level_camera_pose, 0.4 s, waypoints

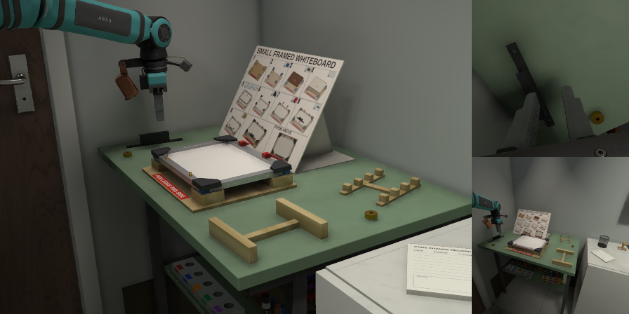R -226 367 1496, 1 100 0, 19 0 -98, 27. Base. Camera 1258, -1 32 95, 100 5 0
R443592624501600500519500402027 B500500500

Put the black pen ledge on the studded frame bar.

R436598631500600500533500406027
